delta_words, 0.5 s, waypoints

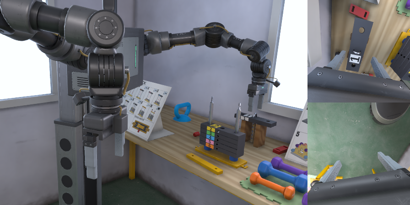R -97 293 592, 0 100 0, 36 0 93, 110. L 517 358 1356, -1 100 0, -76 0 -66, 78. Base. Camera 1308, 1 25 97, 100 -3 0

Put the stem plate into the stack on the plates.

R right 0 L right 6 down 1 away 5 tipaway 0 B500500500
